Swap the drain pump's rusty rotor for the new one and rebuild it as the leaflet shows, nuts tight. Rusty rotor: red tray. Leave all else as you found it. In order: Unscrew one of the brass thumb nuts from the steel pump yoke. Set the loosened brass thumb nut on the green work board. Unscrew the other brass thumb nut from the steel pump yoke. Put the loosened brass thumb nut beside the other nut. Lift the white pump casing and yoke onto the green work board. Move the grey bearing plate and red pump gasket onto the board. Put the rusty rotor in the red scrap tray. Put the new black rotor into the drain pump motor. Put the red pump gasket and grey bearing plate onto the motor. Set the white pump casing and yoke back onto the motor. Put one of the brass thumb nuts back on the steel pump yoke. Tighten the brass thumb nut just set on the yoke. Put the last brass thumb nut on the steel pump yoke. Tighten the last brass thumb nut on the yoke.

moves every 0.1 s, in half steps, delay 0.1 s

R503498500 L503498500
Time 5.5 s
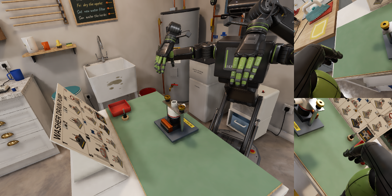C529 R520575463501600500435500424096t515488623i521606624m504606625r487607622l472604602e518575538 L576559380500600500565500576096t515512623i521394624m504394625r487393622l472396602e653553379

hold
Ri501500500r500489501l500498501
Ri502500500m501500500r500458494l502476507
Ri502500500m502500500r502437467l506446496
Rm502500500r503450448l507440468
Rl505463455
Rl501490465
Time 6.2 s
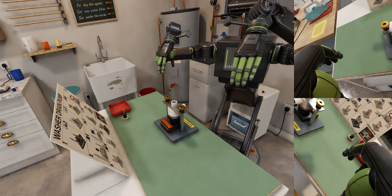C529 R520575463501600500435500424096t515488623i523605624m506606625r489542590l477549597e518575538 L576559380500600500565500576096t515512623i521394624m504394625r487393622l472396602e653553379

Rl500500486 L504498501
Rr500501495l500501494
R504490501 L504492501
R504476501e500482497 L503478500e499482502
R503462500e500466497 L503462500e499466502
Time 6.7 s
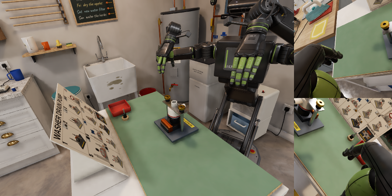C529 R520575463501600500435500424096t515488623i523606624m506606625r490540567l479539560e518575538 L576558381500600500565500576096t515512623i521394624m504394625r487393622l472396602e653553379

R503452500e500458497 L504452501e499456502
R503456500e500460497 L504456501e497460500
R504466501e502464504 L503466500e500466497
R504480501e502476507 L503482500e502478497
hold
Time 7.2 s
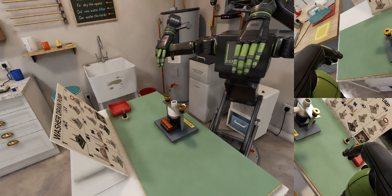C529 R520564463501600500435500424096t515488623i523606624m506606625r490540566l479539560e518565537 L576548381500600500565500576096t515512623i521394624m504394625r487393622l472396602e652543379

hold
L503496502
hold
hold
R503498500 B504501500
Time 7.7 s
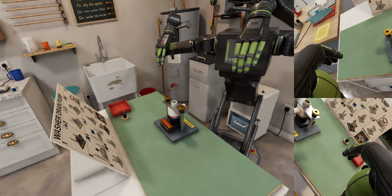C529 R520564463501600500435500424096t515488623i523606624m506606625r490540566l479539560e518564538 L576547381500600500565500576096t515512623i521394624m504394625r487393622l472396602e653542379

B513504501
B525507501
B535509502
B544511502
B550513502
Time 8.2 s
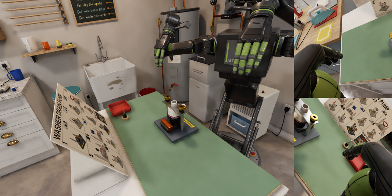C529 R517563455500600499436500424096t515488623i523606624m506606625r490540566l479539560e513564529 L573547373500600499564500576096t515512623i521394624m504394625r487393622l472396602e649542370

B553515502
B553515503
B551514503
B546512502
R504496505 B539510502
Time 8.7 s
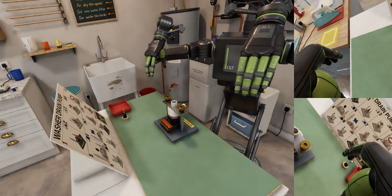C529 R504564426501600500436500423096t515488623i523606624m506606625r490540566l479539560e501564502 L561548344500600500564500577096t515512623i521394624m504394625r487393622l472396602e638542344

B531508502
B521506501
L506496505 B510503500
hold
hold
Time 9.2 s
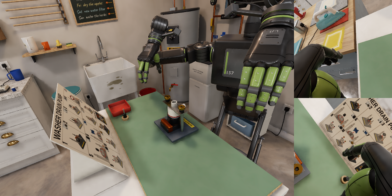C529 R498564412501600500437500423096t515488623i523606624m506606625r490540566l479539560e494564488 L555548330500600500563500577096t515512623i521394624m504394625r487393622l472396602e632542330

hold
hold
hold
hold
hold
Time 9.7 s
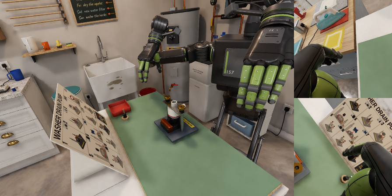C529 R498564413501600500437500423096t515488623i523606624m506606625r490540566l479539560e494564488 L555548331500600500563500577096t515512623i521394624m504394625r487393622l472396602e632542331

hold
hold
hold
E489510
E471526
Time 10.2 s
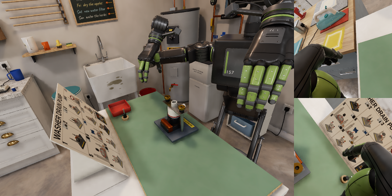C529 R498564413501600500437500423096t515488623i523606624m506606625r490540566l479539560e494564488 L555547331500600500563500577096t515512623i521394624m504394625r487393622l472396602e632542331

E458538
E462533
hold
hold
hold
